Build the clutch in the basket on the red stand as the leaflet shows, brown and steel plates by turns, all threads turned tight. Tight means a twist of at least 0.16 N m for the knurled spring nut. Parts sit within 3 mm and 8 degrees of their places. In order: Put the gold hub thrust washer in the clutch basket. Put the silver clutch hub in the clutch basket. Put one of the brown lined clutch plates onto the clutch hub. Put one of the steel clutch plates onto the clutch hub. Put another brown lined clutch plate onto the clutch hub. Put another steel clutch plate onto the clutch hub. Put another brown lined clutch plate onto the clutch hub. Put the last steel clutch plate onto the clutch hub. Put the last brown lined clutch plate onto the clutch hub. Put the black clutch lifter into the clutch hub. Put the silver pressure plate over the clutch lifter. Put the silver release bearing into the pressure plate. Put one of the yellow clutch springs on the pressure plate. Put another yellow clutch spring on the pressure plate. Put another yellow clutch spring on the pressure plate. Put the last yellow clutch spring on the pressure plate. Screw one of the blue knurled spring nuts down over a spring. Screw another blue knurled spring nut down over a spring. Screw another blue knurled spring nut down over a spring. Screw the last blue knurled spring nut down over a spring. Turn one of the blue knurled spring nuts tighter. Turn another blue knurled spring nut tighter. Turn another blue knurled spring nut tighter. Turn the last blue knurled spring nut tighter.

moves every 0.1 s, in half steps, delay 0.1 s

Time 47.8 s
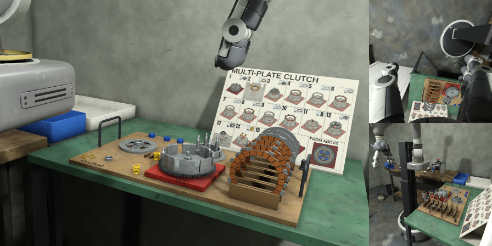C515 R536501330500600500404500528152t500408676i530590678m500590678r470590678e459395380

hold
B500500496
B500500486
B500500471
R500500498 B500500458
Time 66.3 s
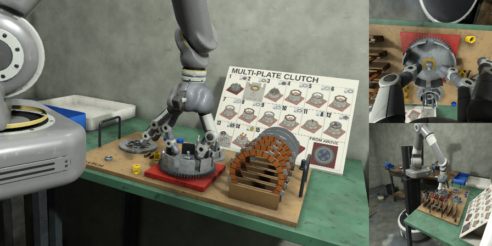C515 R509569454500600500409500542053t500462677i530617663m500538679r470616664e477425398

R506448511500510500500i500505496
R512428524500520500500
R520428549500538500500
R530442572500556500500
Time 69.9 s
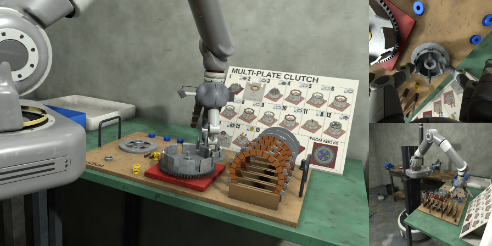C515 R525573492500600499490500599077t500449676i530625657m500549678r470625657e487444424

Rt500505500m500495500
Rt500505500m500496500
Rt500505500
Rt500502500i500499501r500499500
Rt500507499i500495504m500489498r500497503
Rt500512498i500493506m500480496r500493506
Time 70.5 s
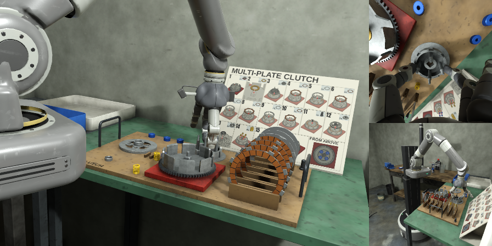C515 R525573492500600500490500599065t500454676i530625657m500542678r470624658e487444424

Rt500515497i500493506m500478495r500493506
R500498498t500516497i500492506m500477495r500491507
R500484498t500515498i500492506m500480496r500492506
R500464498t500513498i500492506m500482496r500495503
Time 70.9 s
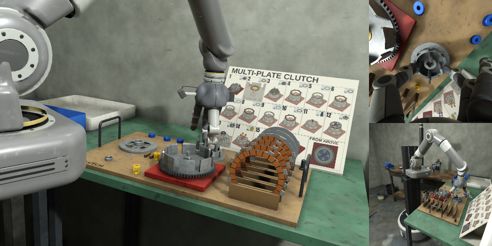C515 R525572491500600499490501599062t500455676i530614665m500540678r470611668e486443424

R497432492t500511498i500492505m500484497r500498501
R491410479500496500500t500510498i500492505m500485497
R480410452500490500500t500509499i500493504m500487498r500503498
R470430426500486500500t500508499i500492504
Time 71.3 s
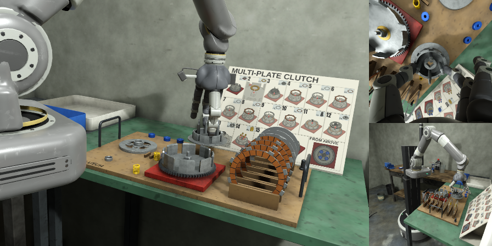C515 R524558488500600500488500599062t500456676i530606671m500541678r470604673e482437418

R460458403500482500500r500504497
R455482392500480502500i500494503
R457498393498482502500i500494503
R463504405498482500500
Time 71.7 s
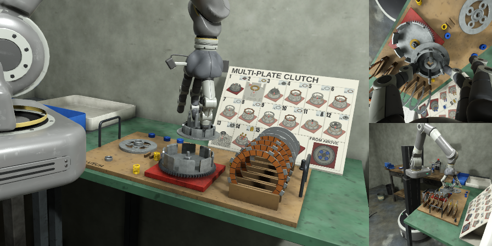C515 R515550467501600501474499597062t500456676i530599675m500541678r470602674e471424402

R471514432498486500500
R481522456498492502500
R493516481
hold
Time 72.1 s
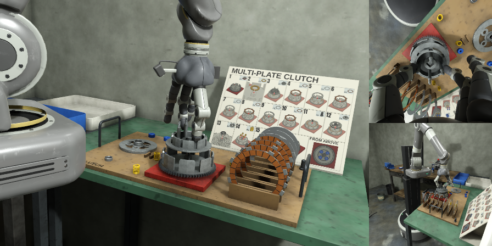C515 R509554453500600500466500594062t500455676i530595676m500541678r470602674e465419394

hold
R500498500
hold
hold
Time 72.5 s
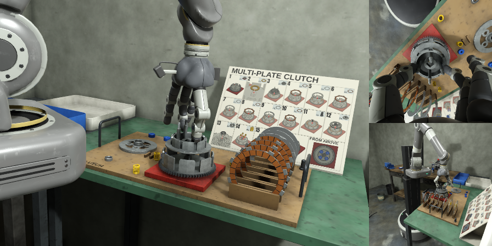C515 R509554453500600500466500594062t500456676i530595676m500541678r470602674e465419394

hold
R500506500
R500514500
R502524500
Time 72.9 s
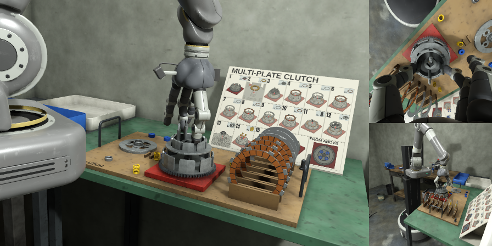C515 R509556453500600500466500594062t500456676i530595676m500541678r470602674e466420395

R500530500
R500528500
R500522500
R500520500
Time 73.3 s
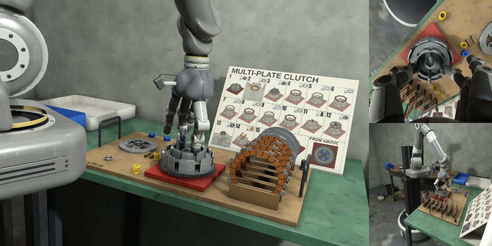C515 R510561453500600500466500594062t500456676i530595676m500541678r470602674e469421397

R500516500
R500508500
hold
hold
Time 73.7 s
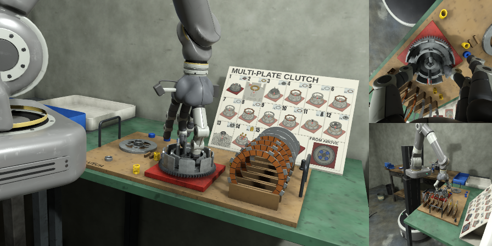C515 R510565453500600500466500594062t500456676i530595676m500541678r470602674e471423399

hold
Rt500506499m500490498r500505497
Rt500502500m500497500r500502499
Rt500499500m500501500r500501500
R500496500t500498500m500502500r500499500
R500484500t500497500m500503500
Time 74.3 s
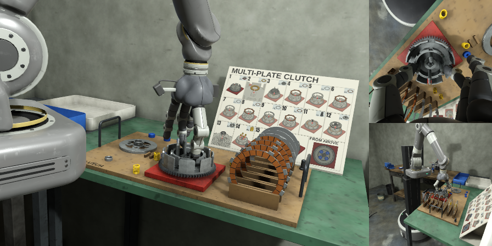C515 R510564453500600500466500594064t500455676i530595676m500542679r470603674e471423399

R500468500t500496500m500504500r500498501
R500440498t500488500i500514492m500512500r500510494
R503416495500504500500t500481500i500519489m500519500r500516489
R512408488497522505500t500475500i500520488m500525500r500517488
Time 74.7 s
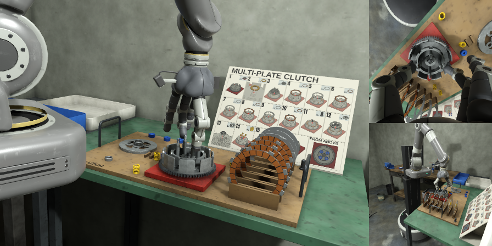C515 R510557453500600500466500594074t500450676i530597675m500547679r470603673e467420396

R525416480493542509500t500472499i500518488m500527499r500513490
R545440466490566512500t500481500i500512491m500521499r500510492
R560466454484588515500t500486500i500508493m500512499
R567488447478600516500t500492500r500504497
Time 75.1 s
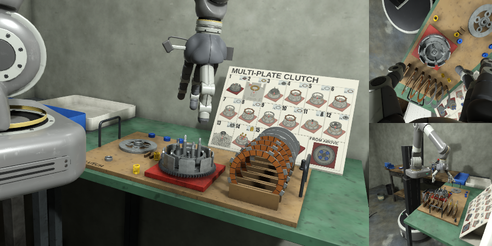C515 R516538447493600496505504600136t500421676i530622660m500580678r470622659e463418391

R568500447474602512500i500502498
R567502447471602511500
R564502445467600507500t500500499
R566502445462598506500
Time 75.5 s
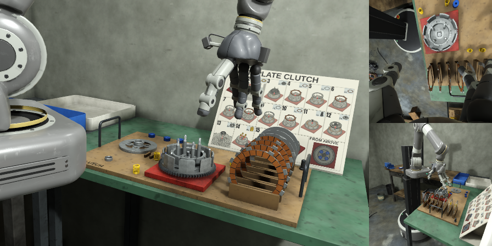C515 R529538437479597489566522572143t500415676i530624657m500582678r470623658e473422395

R567506447460596504500
R563520450458592501500
R557538452457584499500r500502498
R545560463465564499500
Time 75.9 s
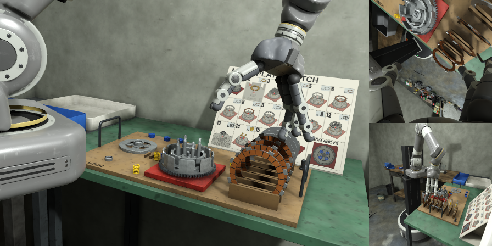C515 R543539425465592482593536500143t500416676i530625657m500582678r470623658e487432402

R530574475475542498500
R514562488488520498500
R504540497
R500518498500500498500
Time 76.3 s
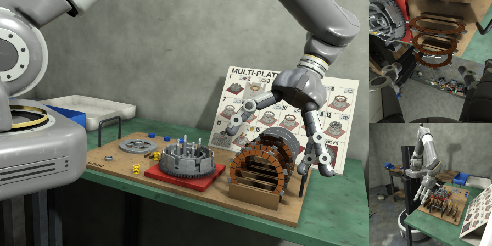C515 R550553419457588478586532460143t500416676i530625657m500582678r470623659e498443408

hold
hold
hold
hold
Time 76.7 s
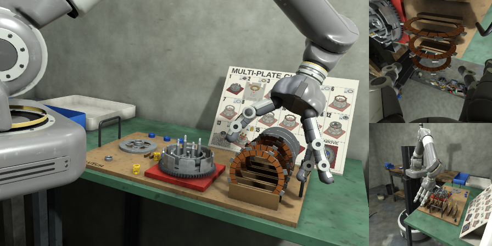C515 R550555419458588478586531460143t500416676i530624657m500582678r470623659e499444408

R504506497503500506500
R507514495506500509500
R501530496506502509500
R490540502
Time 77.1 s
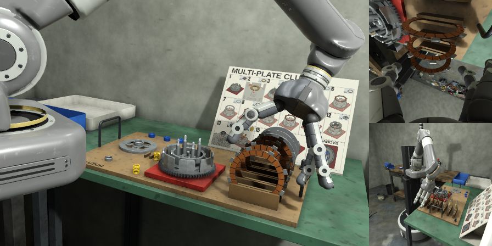C515 R551559418453586481584537461143t500416675i530624657m500582678r470623659e502447407

R485542506502500502500
R485536508
R490528504
R492518503
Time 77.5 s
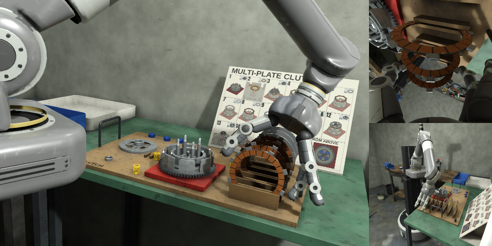C515 R548566419453586481584538461143t500416675i530624657m500582678r470623659e504450408

R496508503
hold
hold
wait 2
Rt500506500m500495500r500502498
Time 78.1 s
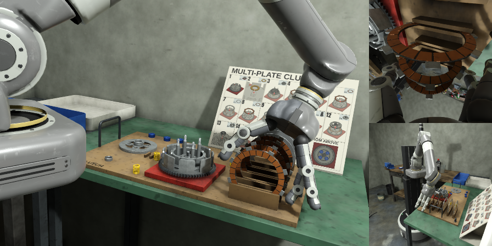C515 R548568420453586481584538461143t500416676i530624657m500582678r470623659e504450409

hold
Rm500495500
Rm500496500
Rt500502500m500495500
Rt500498500m500499500
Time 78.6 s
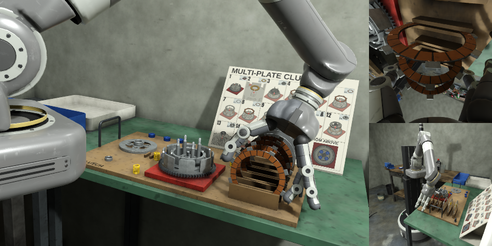C515 R548568420453586481584538461131t500421676i530624657m500576678r470622659e504450409

Rt500502501i500497503m500496501r500501499
Ri500493506m500495501r500497502
R500492500t500506501i500493506m500493501r500495504
R500480500i500492506r500495504
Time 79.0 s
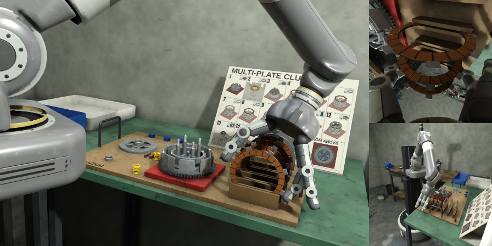C515 R548568420453586481584538461131t500421676i530622659m500574678r470620661e504450409

R500466500i500492506
R498456500i500492506
R500450500i500492505m500493501r500501499
R500446500i500495503
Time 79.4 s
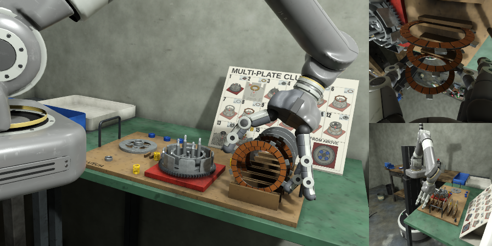C515 R548560420453586482584537461129t500422676i530612667m500574678r470613667e501446407

R496434503502490500500
R491414507508476499500i500497501
R484406513514458496500
R477414518517438495500
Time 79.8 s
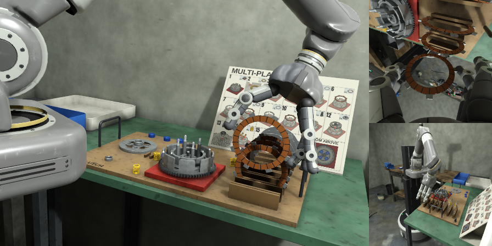C515 R547546420456587480588538470129t500422676i530607670m500574678r470610669e495439405

R473438522519422495500
R472466525517416495500
R472486525512412496500
R470496525508412499500
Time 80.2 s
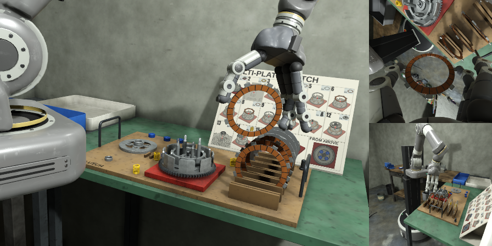C515 R542532425473592473591534526129t500422676i530605671m500574678r470610669e481428401

R470500525504412501500
R469500523500412502500
R469500523496412503500
R469500523490414504500
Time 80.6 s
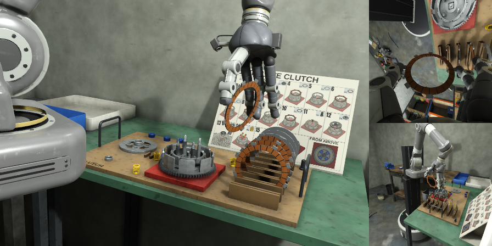C515 R535532430498594465546532583129t500422676i530605671m500574678r470610669e468421398

R472500525486414504500
R472500525483414505500
R469500523477416506500
R469502523473418506500
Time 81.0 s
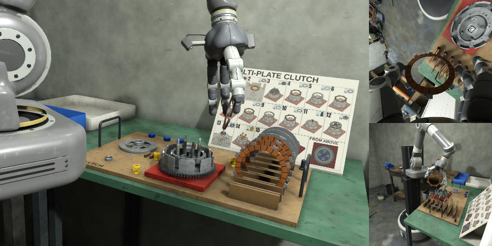C515 R529532436520589460485543589129t500422676i530605671m500574678r470610669e461419398

R471502523469418507500
R471502523463420508500
R471502523459424509500
R471502523455426509500
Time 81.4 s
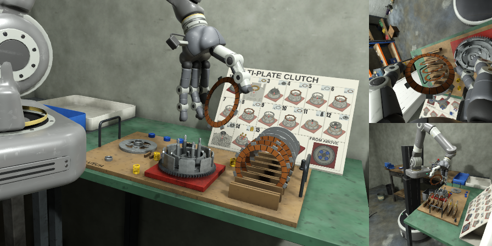C515 R524532440539582457441558556129t500422676i530605671m500574678r470610669e458418400

R471502523451428510500
R469502521447430510500e500508524
R471506523443434509500
R473514522440436507500
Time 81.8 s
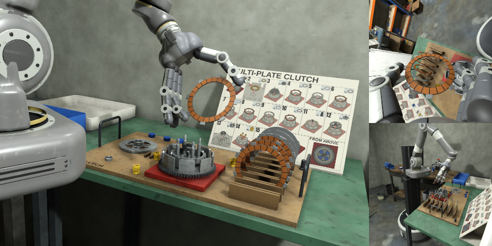C515 R517532446560567456422560484129t500422676i530605671m500574678r470610669e456420406

R471534523436440508500
R471558521433444509500
R475578520433450509500
R477588520436456506500
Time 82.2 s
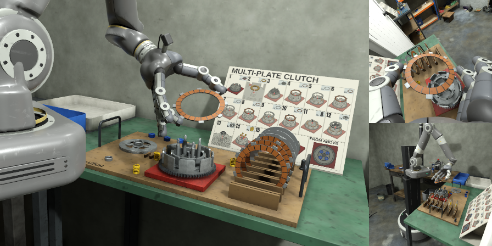C515 R512539450574552458436537433129t500422676i530605670m500574678r470610669e458426418

R478576516448466504500
R485554510464478502500
R492530503480490501500
R498512500
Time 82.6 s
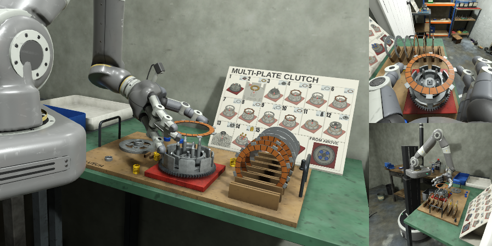C515 R508555454584538461456503410129t500422676i530605670m500574678r470610669e458440438

hold
R500498498502498502500
hold
hold
